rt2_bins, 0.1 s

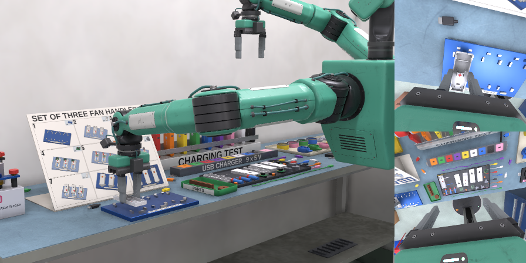R 536 36 1236, 0 0 -100, 0 -100 0, 110. L 447 631 847, 0 0 -100, 1 -100 0, 37. Base. Camera -766 1496 1255, 73 -67 -15, -68 -73 0

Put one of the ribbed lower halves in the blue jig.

0 128 128 128 128 128 128 0 128 128 125 128 128 128 178 128 128 128
